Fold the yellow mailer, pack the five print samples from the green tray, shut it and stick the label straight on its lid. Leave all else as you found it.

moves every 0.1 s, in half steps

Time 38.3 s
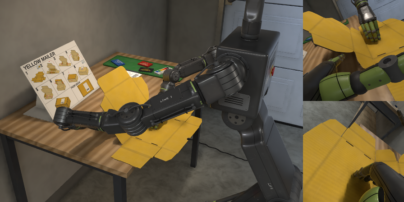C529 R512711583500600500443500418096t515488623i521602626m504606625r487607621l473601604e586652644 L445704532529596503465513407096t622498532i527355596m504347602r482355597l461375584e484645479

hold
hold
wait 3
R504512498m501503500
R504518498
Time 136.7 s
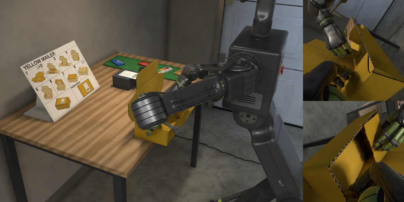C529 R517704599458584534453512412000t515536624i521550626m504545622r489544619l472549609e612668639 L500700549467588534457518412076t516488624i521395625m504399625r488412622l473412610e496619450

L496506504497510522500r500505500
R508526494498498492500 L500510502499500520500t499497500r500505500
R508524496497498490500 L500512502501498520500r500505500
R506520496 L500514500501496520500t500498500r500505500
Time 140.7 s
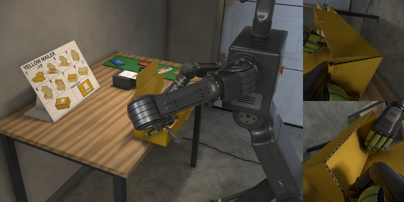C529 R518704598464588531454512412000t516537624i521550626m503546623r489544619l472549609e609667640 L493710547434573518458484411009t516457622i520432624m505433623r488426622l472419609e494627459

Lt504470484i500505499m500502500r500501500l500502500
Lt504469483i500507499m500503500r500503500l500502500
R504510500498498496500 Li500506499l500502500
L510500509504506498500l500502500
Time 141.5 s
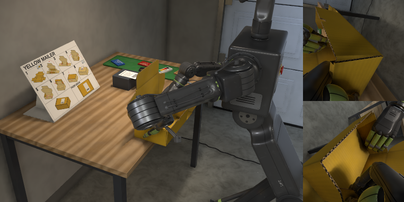C529 R518704599467590529455512412000t517537624i521551626m504545622r489544619l472549609e608667640 L493709547435574518457485411005t516454622i521434624m505434623r488429622l472424609e494626458

R502500500498500496500 Lm500503499l500502500
Lt504471483i500507498m500506498r500501500l500502500
Lr500502500l500502500
Ll500502500
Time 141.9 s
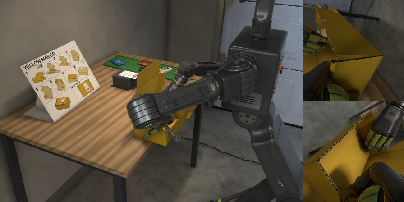C529 R518704599468590529454512412000t517537624i521551626m504545622r489544619l472549609e608667640 L493709547436574518457485411004t516453622i521433624m504434623r488430622l472427609e494626459

Lt504471483l500502500
Ll500502500
Ll500502500
Ll500502500
Rt501535482i497476488r500501500 Ll500502500
R500502500498498498500 L508498506m500507497
R494502502 L504498508
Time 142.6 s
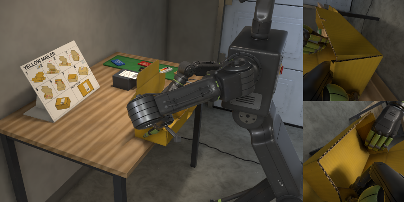C529 R518704599468590529455512412000t517537624i521551626m504545622r489545619l472549609e608666640 L493709547436574518457485411004t516453622i521433624m504434623r488431622l472430609e494626459

R488502505 L497498512
R483502509500498500500 L491498514l500499500
R481502509500496500500 L489498513504502500500
R482502507 L489498511t503471483
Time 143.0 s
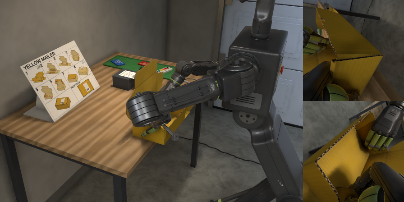C529 R514704601468590529456512411000t517537624i521551626m504545622r489545619l472549609e605666640 L491709549436575518458485411004t516453622i521433624m504434623r488431622l472430609e493625460

R482502507 L489498509l501500500
L494498508i499507499
R496502502 Ll500501500
Ll500501500
Li500507498m500508497
Rt500535482 Lt502474486i500506498m500507497
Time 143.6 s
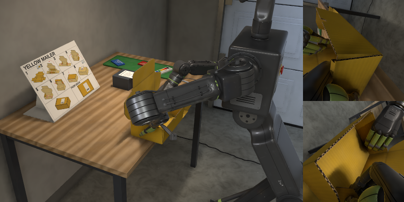C529 R512704602468590529456512411000t517537624i521551626m504545622r489545619l472549609e603666640 L489709550436575518458485411004t516453622i520433624m504434623r488431622l473431609e493624461

Lt501481491i500501500m500505498l500499500
Lt500487494i500497500m500504498
Lt500490496i500496501m500502499
Lt499493497i500496500m500501499
Lt499494498i500499500m500499500
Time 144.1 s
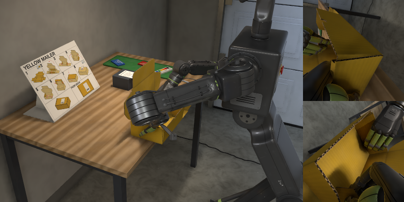C529 R512704602468590529456512411000t517537624i521551626m504545622r489545619l472549609e603666640 L489709550436575518457485411009t516455623i520429625m504433623r488431622l472430609e493625461

Lt499495498
Rt499535482 Lt499495498
Lt498496498i500499500m500500501
hold
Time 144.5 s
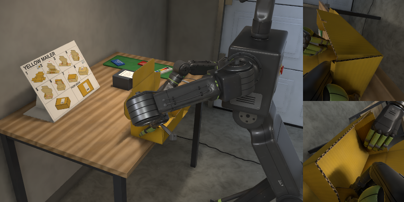C529 R512704602468590529456512411000t517537624i521551626m504545622r489545619l472549609e603666640 L489709550436575519457486411011t515456623i520428625m504431624r488431622l472430609e493625461

R500500500496498496500
R498498500496498494500
R498496500496500492500 Lt499495499
R498496500494500492500
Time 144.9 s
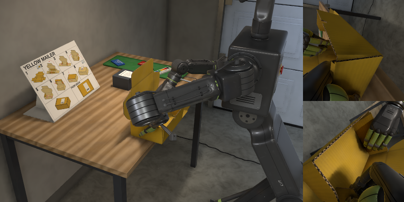C529 R512703602472592526456512411000t517537624i521551626m504545622r489545619l472549609e602665640 L489709550436575519456486411013t515457624i520428625m504431624r488431622l472430609e493625461

R498496500
Lt499495498i500499500
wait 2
Rt498535482 Lt499492497i500502500
Lt501481492i500508499m500505499
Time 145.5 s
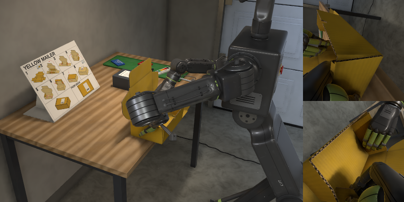C529 R512703602473593525456511411000t516537624i521551626m504545623r489545619l472549609e601665641 L489709550436575520456486411013t515457624i520427625m504431624r488431622l472430609e493625461

Lt503470484i500515497m501508497l500501500
Lt503468482i500514497m501508497
Lt503467482i500511497m500508497r500503500l500502500
Ll500502500
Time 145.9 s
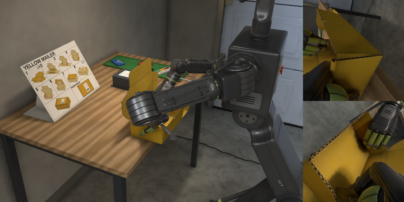C529 R512703602473593525456512411000t516537624i521551626m504545623r489545619l472549609e601665641 L489709550436575518457485411004t515453623i521434624m505435623r488431622l472431609e493625461

Ll500502500
Ll500502500
Lm501508497
L504504504l501500500
L504510504l500499500
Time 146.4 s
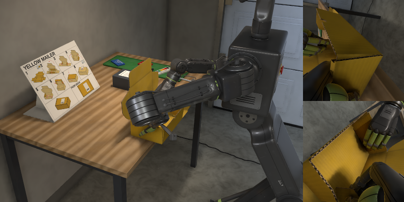C529 R512703602473593525456512411000t516537624i521551626m504545623r489545619l472549609e601665641 L489709550436574518458485411004t515453623i521434624m505435623r488434622l473433609e493625461

L504512502
L504514502t505467480i500512496m500506498
hold
Ll500501500
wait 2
Rt498518493i499487495m501497498 L504514502
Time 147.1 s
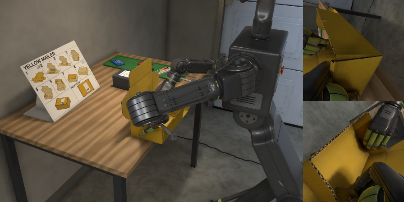C529 R512703602473593526456512411000t516537624i521551626m504545623r489545619l472549609e601665641 L489709550436575518458486411003t515453623i521434624m504435623r488434622l472433609e493625461

Rt500499500i500499500m500499500 Ll500499500
Rt500498500i500502500m500502500r500502500l500502500
Rt500497499i500505500m499505500r500505500l500505500
Rt499492499i500513500m499513501r500514502l499511500
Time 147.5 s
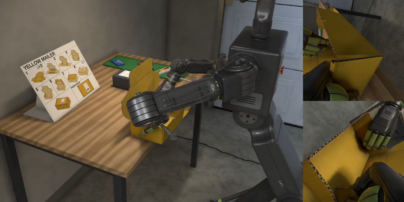C529 R512703602473593525457512411003t518532624i521552626m503549622r489548619l472552609e601665641 L489709550436575519457486411003t515453623i521434624m504434623r488434622l472432609e493625461

Rt498489500i500518499m499513502r499518503l499514500
Rt497491500i500513498m500511502r499513502 L502514500502502502500
Rt498497500i500505499m501508501r499508501l501509500
Rt499501500i500499500m500506501l501506500
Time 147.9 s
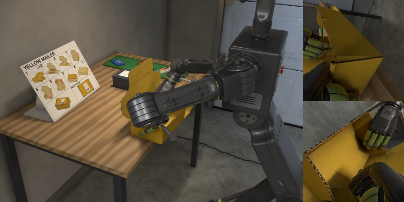C529 R512703602473593525457511411027t515523624i521567625m503563625r488564622l472566609e601665641 L489709550436574519457486411004t515452623i521434624m504434623r488433622l472432609e493626461

Rm501504500l501505500
Rt500506500i500500499m501499501r500496500l500496500 L502516500r500505499
Rt500511498i500498499m501497499l500494500
Rt501515497i500496499m500495499
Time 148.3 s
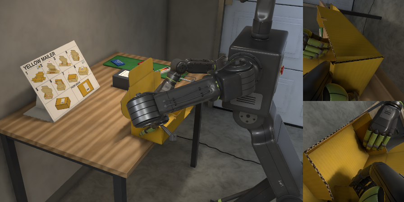C529 R512703602473593525457511411019t515530624i521565624m504563625r488562622l473564609e601665641 L489710551436574520457486411004t514453623i521434624m504434623r488435622l472432609e493626461

Rt501509498i500497500m500497499 Lr500502499
Rt500501500i500501500m500499500r500499500l500499500
Rt499497501i500502501m500500501r500498500l500498500
hold
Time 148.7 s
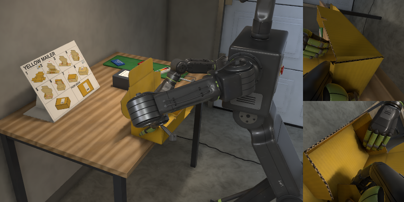C529 R512703602473593525457511411014t516534623i521565625m504561625r488560622l473562609e601665641 L489710551436574520457486411004t514453623i521434624m504434623r488434621l472432609e493626461

R500500504r500498500 Lr500504499
Ri500499500m500499500l499498500
Rr500499500
Rt500499501r500499500
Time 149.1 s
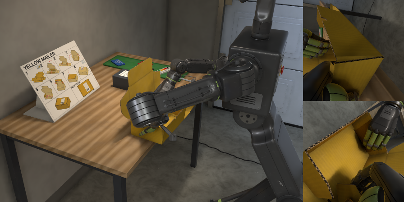C529 R512703602473593525457511411015t516533623i521564625m504560625r488558622l473560609e601665641 L489710551436574520457486411004t514453623i521434624m504434623r487434621l472432609e493626461

hold
hold
Rm500499500r500499500l500499500
R502492500t499499500i500501500m500501500r500501500l499500501
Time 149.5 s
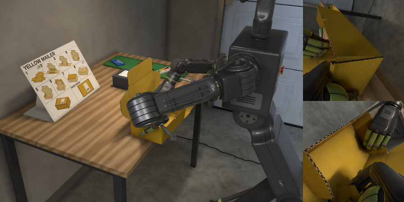C529 R512703602473593525457511411015t516531624i521564625m504560625r488557622l473559609e601665641 L489710551436574520457486411004t514453623i521434624m504434623r487434621l472432609e493626461

R506472496t499490501i500510501m500511502r499512502l498509502
R508454492t499478501i500521501m500519502r500521501l499523502
R509442490t500474500i500524500m500523500r500531499l500526499
R515444491496502500500l502521497
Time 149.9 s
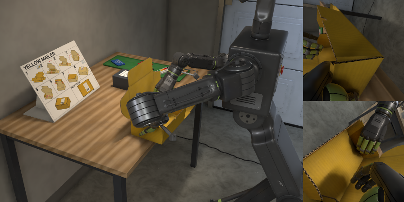C529 R514693600473593525457511411060t515509625i521586626m504581626r487584623l472584611e600662643 L489710551436574520457487411004t514453623i521434624m504434623r487434621l472432609e493626461

R527458489486506501500m500513499r500512499l502510497
R537474490476510503500r500504500l500508498
R540486492470514502500i500501500r500501500
R540494492468514502500
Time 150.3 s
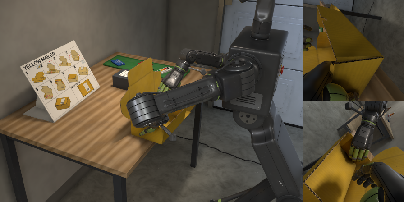C529 R522688598472596509449494414073t515503625i521591625m504590626r487591622l472592608e608662645 L489710551436574520457487411004t514453623i521434624m504434623r487434621l472432609e493626461

R541496490468514504500
R541496488470514504500
R541496488470514504500
R541494488468514504500
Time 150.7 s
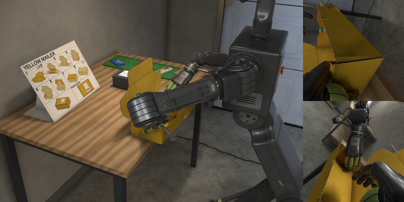C529 R531687594468594490441472424073t515503625i521591625m504590626r487591622l472593608e625660645 L489710551436574520457487411004t514453623i521434624m504434623r487434621l472432609e493626461

R541494488468512504500e573486492
R539496484470512504500
R539500478470514504500
R540508466472516507500 L502516498
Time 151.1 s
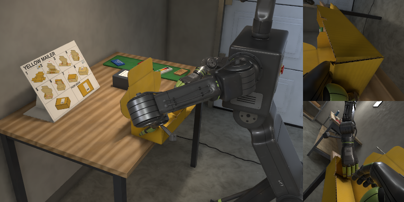C529 R539686589462588472436453439073t515503625i521591625m504590626r487591622l472593608e640657643 L489710551436574520457487411004t514453623i521434624m504434623r487434621l472432609e493626461

R539520448478516507500
R536530432483516509500
R530536425489516509500
R522538431494514508500
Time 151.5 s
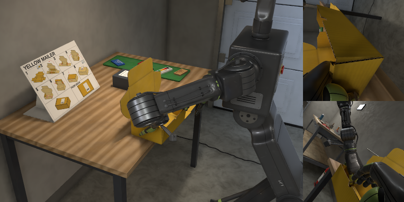C529 R547693574453582467433442453073t515503625i521591625m504590626r487591622l472593608e653661632 L489710551436574520457487411004t514453623i521434624m504434623r487434621l472432609e493626461

R511536444496510506500
R500536458496506504500e511530448
R494538466498504504500
R494536470498504502500
